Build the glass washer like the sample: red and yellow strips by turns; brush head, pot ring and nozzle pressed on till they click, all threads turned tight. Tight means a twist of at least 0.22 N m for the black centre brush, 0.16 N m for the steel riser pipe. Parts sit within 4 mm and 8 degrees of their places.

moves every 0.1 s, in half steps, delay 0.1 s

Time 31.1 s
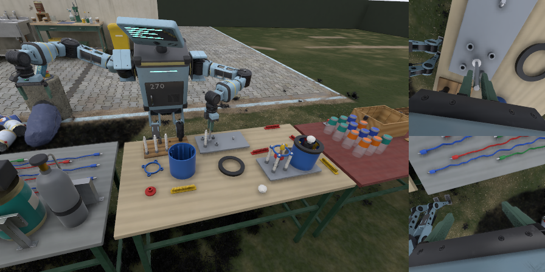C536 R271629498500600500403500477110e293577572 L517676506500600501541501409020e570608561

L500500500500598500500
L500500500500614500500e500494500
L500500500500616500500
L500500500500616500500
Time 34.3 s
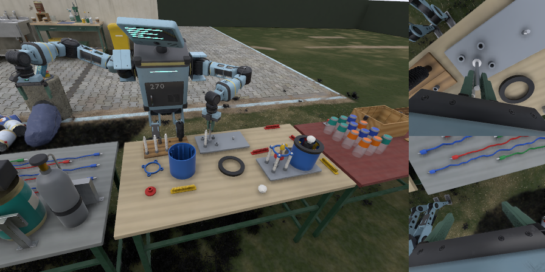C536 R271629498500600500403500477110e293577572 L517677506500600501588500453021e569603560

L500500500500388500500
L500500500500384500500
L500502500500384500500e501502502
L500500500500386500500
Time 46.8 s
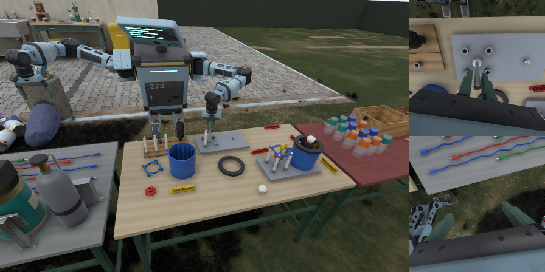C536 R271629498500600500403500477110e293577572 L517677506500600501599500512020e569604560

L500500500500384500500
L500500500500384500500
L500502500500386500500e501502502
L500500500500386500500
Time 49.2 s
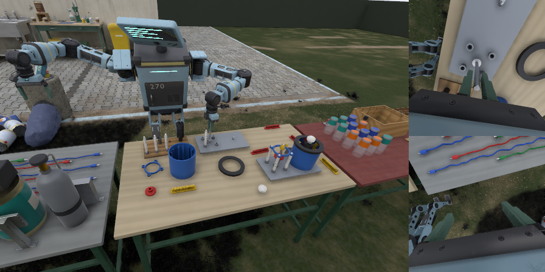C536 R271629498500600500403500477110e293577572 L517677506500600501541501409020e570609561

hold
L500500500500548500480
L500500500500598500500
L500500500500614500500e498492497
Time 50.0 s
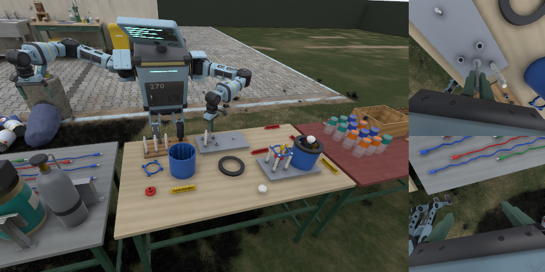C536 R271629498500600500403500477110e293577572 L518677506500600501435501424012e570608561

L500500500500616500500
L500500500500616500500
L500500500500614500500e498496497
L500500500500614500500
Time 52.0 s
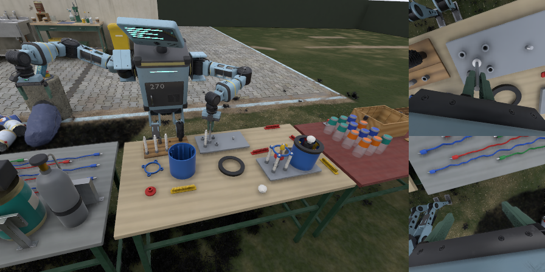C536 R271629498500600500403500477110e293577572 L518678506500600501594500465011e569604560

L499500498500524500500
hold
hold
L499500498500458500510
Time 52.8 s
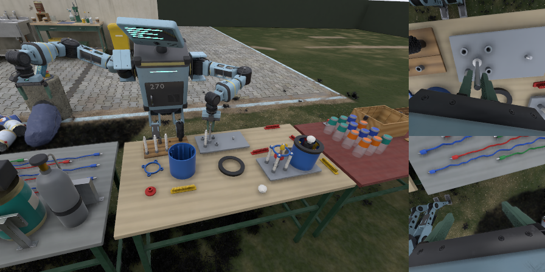C536 R271629498500600500403500477110e293577572 L517678506500600501600500504020e569604560

L500500500500402500500
L500500500500400500500
L500500500501400502500
L500500500500400500500e500500500
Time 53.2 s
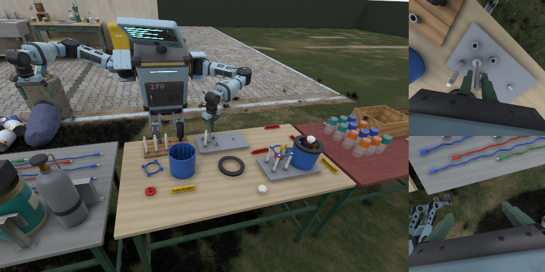C536 R271629498500600500403500477110e293577572 L517678506501600501570499571020e569605560

L500500500500400500500
L500500500500400500500
L500500500500408500500
L500500500500444500500e500496500
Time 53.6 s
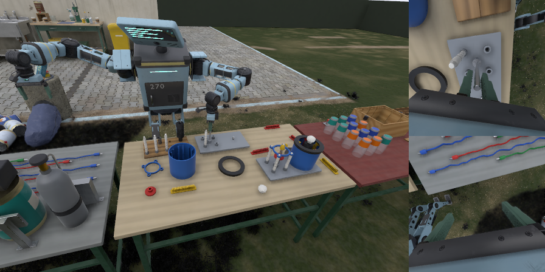C536 R271629498500600500403500477110e293577572 L517678506500600501503499600020e569606560

hold
hold
L500502500500500500500
L500500500
hold
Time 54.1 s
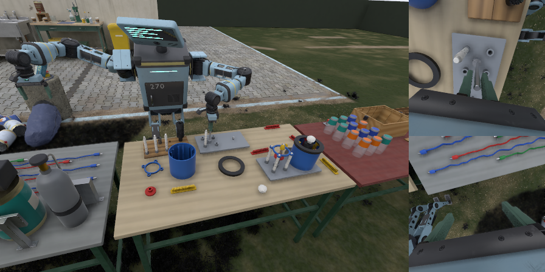C536 R271629498500600500403500477110e293577572 L517678506500600501486499599020e569605560

L500500500500508500480
L500500500500542500500
L500500500500578500500
L500500500500596500500
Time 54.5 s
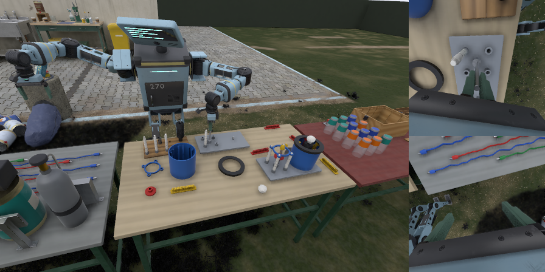C536 R271629498500600500403500477110e293577572 L517678506500600501508499600011e569605560

L500500500500600500500e499494498
L500500500500602500500
L500500500500600500500
L500500500500600500500
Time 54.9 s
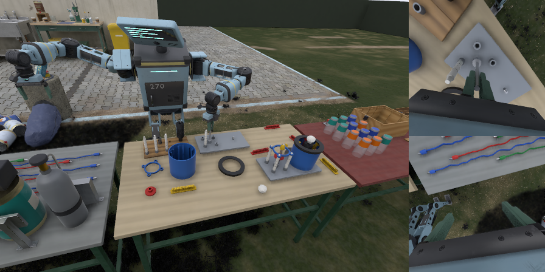C536 R271629498500600500403500477110e293577572 L517678506500600501574499568011e569605560

L500500500500488500500
hold
hold
hold
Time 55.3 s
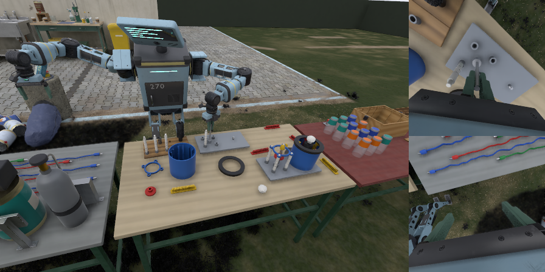C536 R271629498500600500403500477110e293577572 L517678506500600501577499564011e569606560

hold
L500500500500510500500
L500500500500522500500e499492498
L500500500500528500500
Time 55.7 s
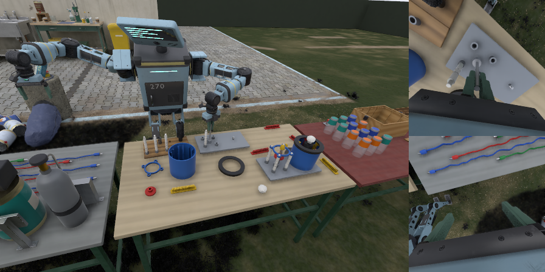C536 R271629498500600500403500477110e293577572 L517678506500600501580499560011e569606560

L500500500500526500500
L500500500500518500500
hold
hold
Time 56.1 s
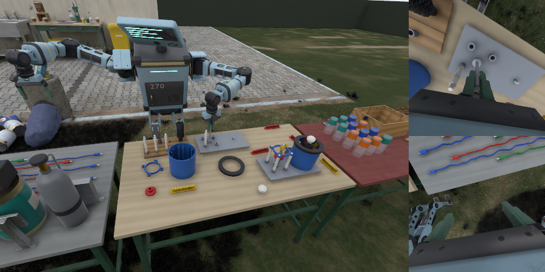C536 R271629498500600500403500477110e293577572 L518678506500600501588499548011e569605560

L500500500500500500531
hold
hold
hold
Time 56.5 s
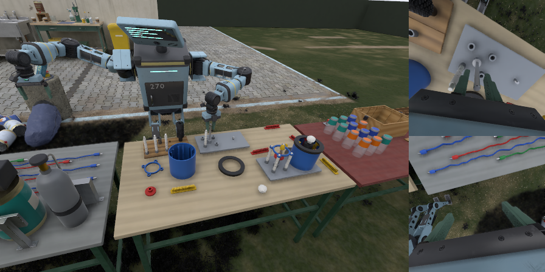C536 R271629498500600500403500477110e293577572 L518678506500600501588499548040e569605560

L500496500
L500472500
L496442500
L484416500499494503500
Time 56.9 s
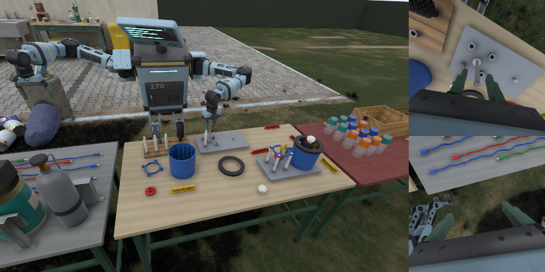C536 R271629498500600500403500477110e293577572 L517673506500600501588499548042e569604561

L465404500500484504500
L436418499501470509500e485462474
L406444496499460514500e475468459
L388474493500452516500
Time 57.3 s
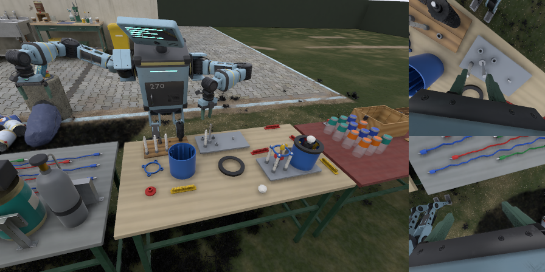C536 R271629498500600500403500477110e293577572 L507655506495600500578504562042e568596558

L382498494502448520500
L382508494503446521500
L382512494505446520500e454504439
L379512493506446522500e447504439
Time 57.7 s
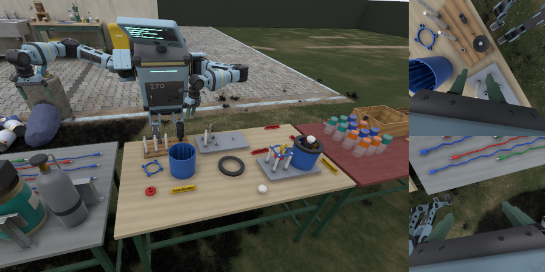C536 R271629498500600500403499477110e293577572 L481654505482598497547511587042e560595546

L381512492508446521500
L381516492511448522500
L384526493512450523500
L395542493511454522500
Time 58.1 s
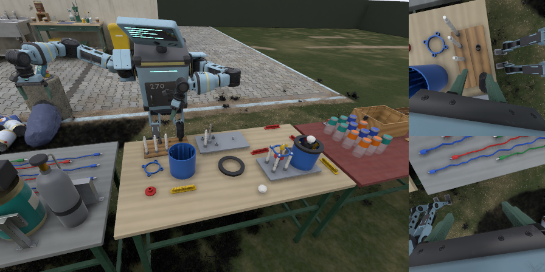C536 R271629498500600500403499477110e293577572 L454658504469595495508508599042e546598532

L407564493511460519500e441546461
L431586495508470514500
L457600495505480509500
L481600495503490505500
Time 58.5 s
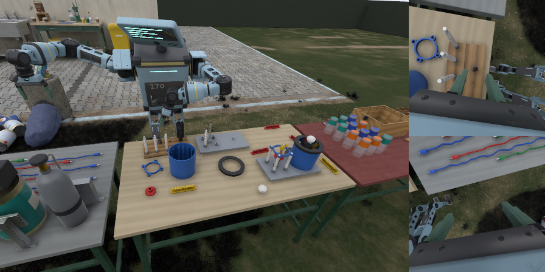C536 R271629498500600500403500477110e293577572 L436673503460591492481500598042e534608524

L496586498
L502568499
L502546499
L502524499
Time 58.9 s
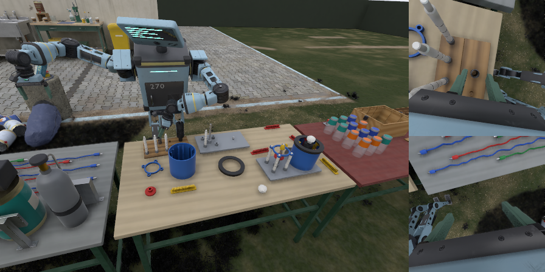C536 R271629498500600500403500477110e293577572 L435690503459591492478499598042e530620524

hold
hold
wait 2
L498518497e496504498
L497534495498500501500e493514500
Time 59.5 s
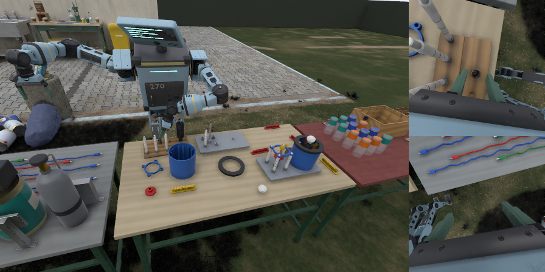C536 R271629498500600500403500477110e293577572 L435692503459591492478499598042e530622524

L498536497
L499528498
L500516500
L501504502
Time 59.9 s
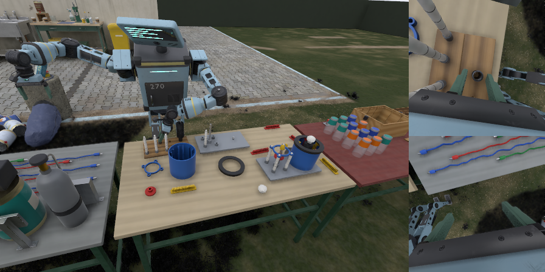C536 R271629498500600500403500477110e293577572 L434699502459591491479500598042e529626524

hold
hold
L500500500500498500477
hold
hold
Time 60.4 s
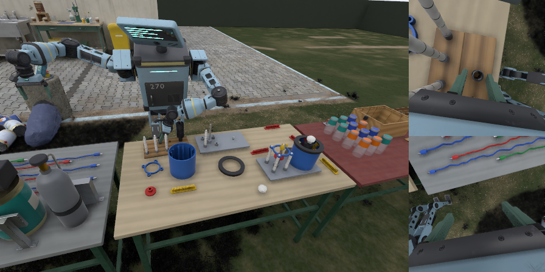C536 R271629498500600500403500477110e293577572 L434699502459591491478500598042e529626525

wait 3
L500502500500500500495
hold
hold
L500480500
L500458500
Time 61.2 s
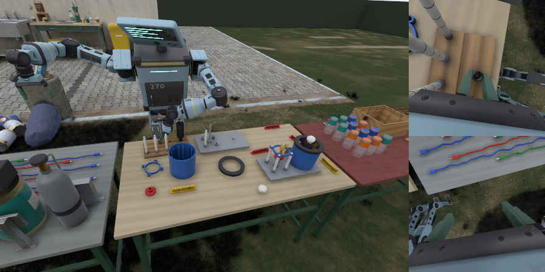C536 R271629498500600500403500477110e293577572 L434699502459591491478499597023e529626525

L500438500
L500426500
L503408501e510440494
L510392501e518428499
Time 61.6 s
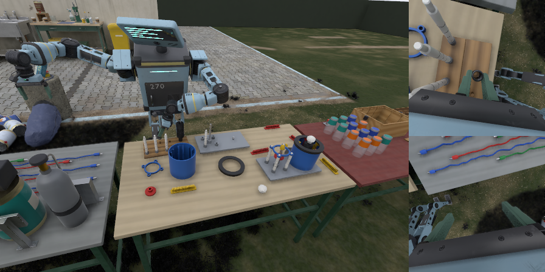C536 R271629498500600500403500477110e293577572 L434687502459591491478500597023e531620524

L530392503500496500500
L552404506502490499500
L579424506501486497500
L599446506501482497500
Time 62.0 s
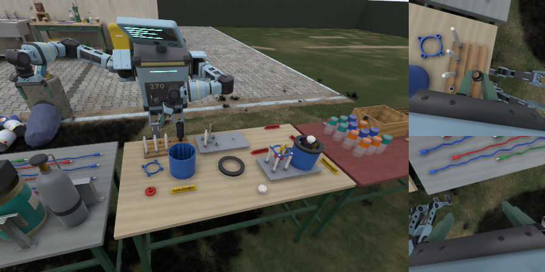C536 R271629498500600500403500477110e293577572 L441664502459591489474500596023e538605526

L609468507502480499500e587478574
L614482506500480500500e583486583
L616488507500480500500e579494592
L615490508502480499500e568498594
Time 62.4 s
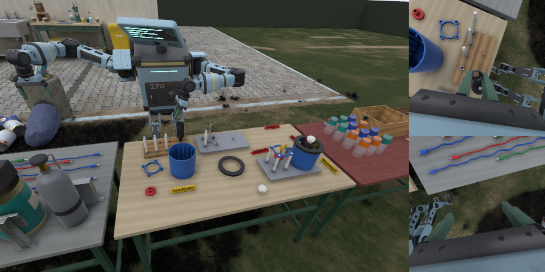C536 R271629498500600500403500477110e293577572 L464655503462591484460500592023e557600542

L614490506502478499500e558498596
L618492506499478498500e553502603
L616492507499480498500e543504602
L614494506500480500500e533504597
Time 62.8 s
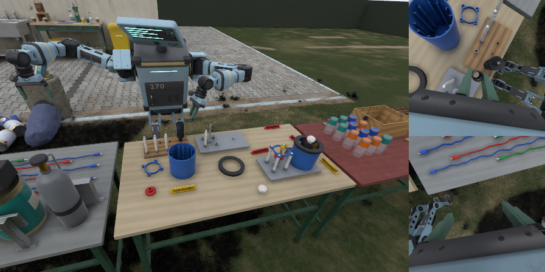C536 R271629498500600500403500477110e293577572 L490653505465591478446500584023e571600564

L599500506499482503500
L584510503498484501500
L559516502500488500500
L535520500500494500500
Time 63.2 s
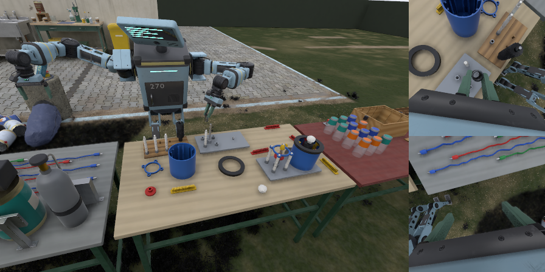C536 R271629498500600500403500477110e293577572 L512653506468591472435500576023e577602583

L516516500
hold
hold
hold
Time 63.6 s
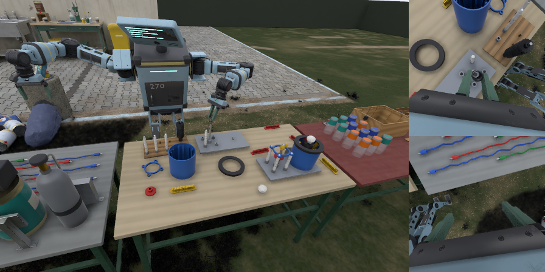C536 R271629498500600500403500477110e293577572 L517656506469591472433500574023e577603586

hold
L500502500
L502504499
L503506501502498499500
L503508501
L502508499
